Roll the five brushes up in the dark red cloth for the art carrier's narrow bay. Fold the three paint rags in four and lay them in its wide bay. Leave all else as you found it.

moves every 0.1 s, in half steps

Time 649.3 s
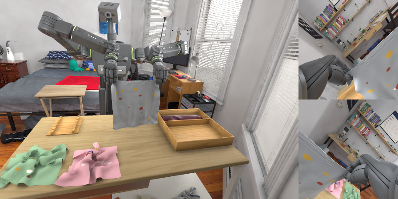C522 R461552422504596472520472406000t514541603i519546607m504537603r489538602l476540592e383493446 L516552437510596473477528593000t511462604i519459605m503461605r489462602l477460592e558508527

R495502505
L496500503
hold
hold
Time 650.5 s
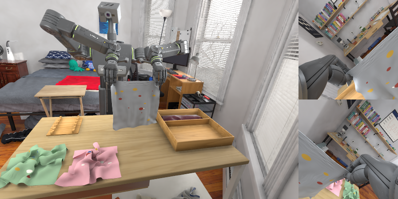C522 R461553423502596472519472406000t514541603i519546607m504537603r489538602l476540592e384491447 L516552438510596475476527593000t511462604i519459605m503461605r489462602l477460592e558508526

hold
hold
hold
hold
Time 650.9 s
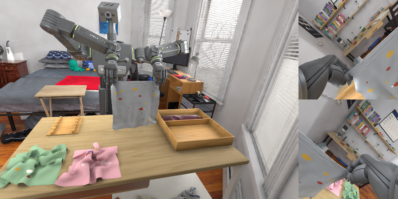C522 R461553423502596472519472406000t514541603i519546607m504537603r489538602l476540592e384491447 L516552438510596475476527593000t511462604i519459605m503461605r489462602l477460592e558508526

hold
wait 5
R496506501500498500500e502498502 L498506500
R496514501502496500500e503494504 L496514501
R496524501e507490507 L496524501
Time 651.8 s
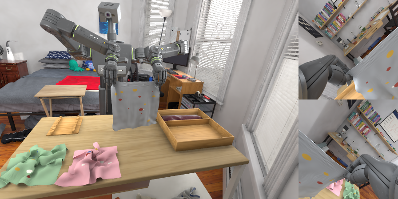C522 R461554423503596472520472406000t514541603i519546607m504537603r489538602l476540592e384491447 L516554438510596475475527593000t511462604i519459605m503461605r489462602l477460592e558508525

R496530499500494500500e512486508 L498530498
R497532493498496500500e516490507 L499532494
R499530486e519494505 L502530487498500498500
R502530477496500499500e525498502 L504530477496500499500
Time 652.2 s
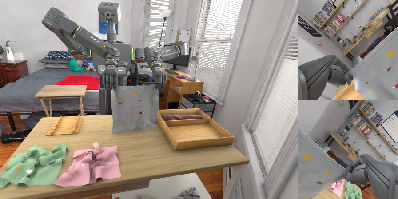C522 R461559421503596472522472407000t514541603i519546607m504537603r489538602l476540592e386489448 L516559436511596474476528593000t511462604i519459605m503461605r489462602l477460592e558509524

R504530469494500499500e524506498 L507530470493500497500
R506532464493500497500e523516492 L508532466494500499500
R506534464494500499500 L508534466494500499500
R506536464 L508536464494500499500
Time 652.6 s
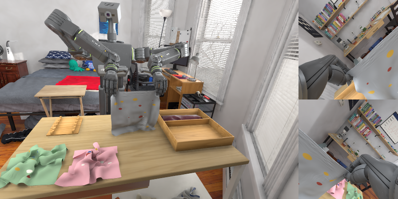C522 R463565415504595469522469408000t514541603i519546607m504537603r489538602l476540592e390490448 L518565430511595471476531592000t511462604i519459605m503461605r489462602l477460592e557511520

R506538464496500499500 L508538464
R507540462495500497500 L509540462496500499500
R507542462495500497500e510550478 L509540462496500499500e487512464
R507544460496500499500e503560475 L509542462496500499500
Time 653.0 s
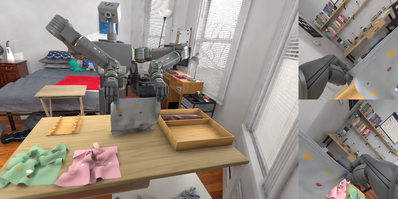C522 R464571409504594467522467408000t514541603i519546607m504537603r489538602l476540592e392496445 L519571424512594469476533591000t511462604i519459605m503461605r489462602l477460592e556514514

R507546460496500499500e506562477 L509544462494498499500
R507546460496500499500e504568477 L509544462
R507546460496500499500e504570479 L509546462496500499500
R507546462496500499500e505570481 L510546464496500499500
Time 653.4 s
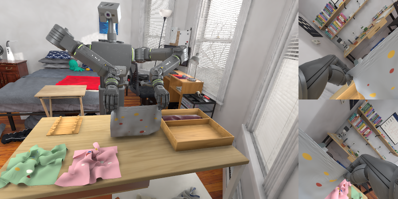C522 R466579402504593465522465409000t514541603i519546607m504537603r489538602l476540592e393506441 L521579417512594467476535591000t511462604i519459605m503461605r489462602l477460592e554517509

R506546464495500497500e503568483 L508546466495500497500
R506550468493500497500e501572486 L506548468493500497500
R505552471e500574488 L507550470
R503554473493502497500e504574491 L505552473494500499500
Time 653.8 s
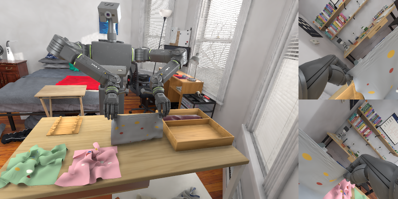C522 R468587397505593462522462410000t514541603i519546607m504536603r489538602l476540592e393517439 L522587411514593465477538590000t511462604i518459605m503461605r489462602l477460592e552521504

R503550475e501572494 L505550475
R502542479496500499500e501562496 L505542481496500499500
R501532486496500499500e502548498 L502532487496500499500
R499520492e498534500 L501518494
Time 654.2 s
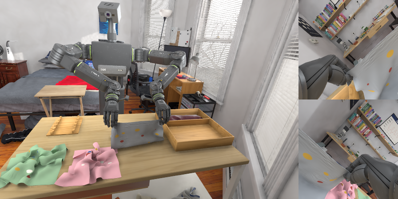C522 R469594393506592460521460411000t514541603i519546607m504536603r489538602l476540592e394527438 L523594408514592463477540589000t511462604i518459605m503461605r489462602l477460592e550526500

Re500518500
hold
L498498502
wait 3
R496504503 L497504507500498498500
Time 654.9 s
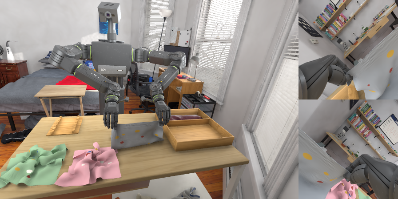C522 R469595393506591460521460411000t514541603i519546607m504536603r489538602l476540592e394529438 L524595408514591462477540589000t511462604i518459605m503461605r489462602l477460592e550527500

R495512507498498500500 L494512513
R494522511496496501500 L492520522499498494500
R493528518496494501500 L491526528497498494500
R491528520496496501500 L490528532497498493500
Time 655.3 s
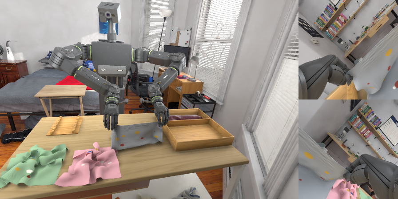C522 R468599394506591458523458412000t514541603i519545606m504536603r489538602l476540592e393531438 L523599411517591462477542588000t511462604i519459605m503461605r489462602l477460592e550529500

R492526522496496501500 L490528534497498494500
R492526524494496501500 L490526532497498494500
R491526526 L490526534497498496500e504534511
R491526528496496501500 L490524534497498494500
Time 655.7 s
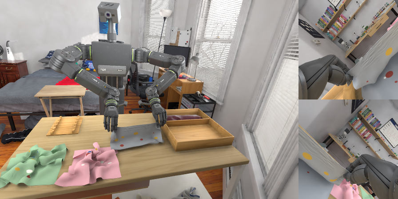C522 R467603398507590456525456414000t514541603i519545606m504536603r489538602l476540592e393534438 L521603416520590460477544587000t511462604i519459605m503461605r489462602l477460592e551533501

R491526528496498501500 L490524534
R489526528494498501500 L490524532497498494500
R491526528494496501500e493536503 L490526532497498494500
R489526528 L490526532495496495500
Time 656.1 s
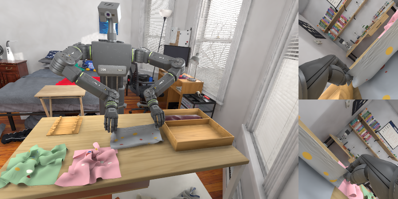C522 R466608402507589454527454415000t514541603i519545606m504536603r489538602l476540592e393538438 L520607421523588459477546586000t511462604i519459605m503461605r489462602l477460592e551538503

R489526528496496501500 L490526532
R489526528496498499500 L489526530497498496500
R491524528496498499500 L489524530497498496500
R491526528496498499500 L490526532497500496500e500532512
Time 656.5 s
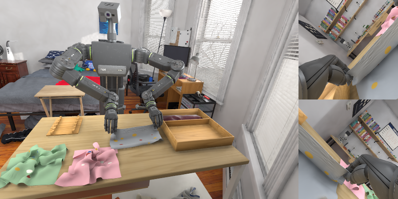C522 R465612407507588452528452417000t514541603i519545606m504536603r489538602l476540592e392543439 L518612426525587458477548585000t511462604i519459605m503461605r489462602l477460592e551541504

R491526528 L490526532e501534516
R491528528496500499500 L492528532498500498500
R491528528e509520504 L491526528e499532514
R493524526e523500502 L492522524498500498500e499530514
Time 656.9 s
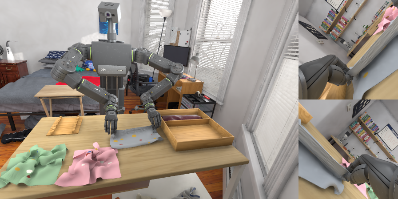C522 R464617411508587451528451418000t514540603i519545606m504536603r489538602l476540592e392546440 L517616431526586457478549584000t511462604i519459605m503461605r489462602l477460592e551547506

R493518520e535478500 L493516518e501526514
R494508511e530474498 L496508511498500500500
Re518480499 L497504507
hold
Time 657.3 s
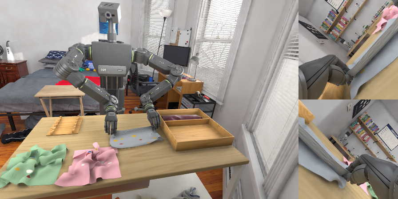C522 R463618413508586450528450418000t514540603i519545606m504536603r489538602l476540592e397543440 L517618432526586456478549584000t511462604i519459605m503461605r489462602l477460592e552550508

hold
hold
L498498502
Rt504529480i496476488m500496497r499504501l499503501 Lt506468479i497519489m501509494r500497501l499498501
Rt501507495i498497498m499512502r499513502l497514503 Lt503490494i499499499m500492500r499486502l496488503
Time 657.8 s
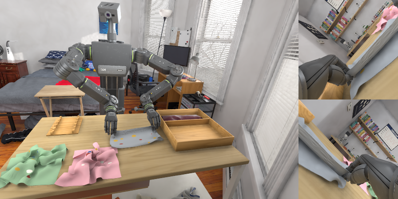C522 R463618413508587451528450418000t514540603i519545606m504537603r489540603l476542593e397543440 L517618432526586456478549584000t511462604i518459605m503461605r489460603l476458592e552550508

Rt499476502i500518500m499531503r498530502l498526502 Lt501521502i500477502m500474502r499470501l499475502
Rt499465502i500529500m499535504r499531500l501528499 Lt501532502i500473501m500470501r499472500l502471499
Rt499459501i498525497m500529501r501519498 Lt501539501i498476499m500475499r501482499l503478497
Rt499479500i498515498m500514499r502509498l502508498 Lt500521499i499485498m500486498r501491498
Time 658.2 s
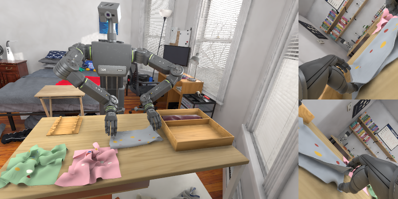C522 R463618413508586450528450418048t513511605i518572605m503571606r488570603l476569593e397543440 L517618432526586456478550584047t513490605i518431606m503430605r489431603l476428592e552550508

Rt500490499i499504499m500505499r502504499l501506498 Lt500508499m500494499r501494499l501494498
Rt500492499l501506498 Lt500505499l501498500
Rt500491499
R498502502t500491499i500499500r500501500l499505499e508496501 L498500502t500506499
Rt500490500e510490500 Lt500506500i500501500l500499500
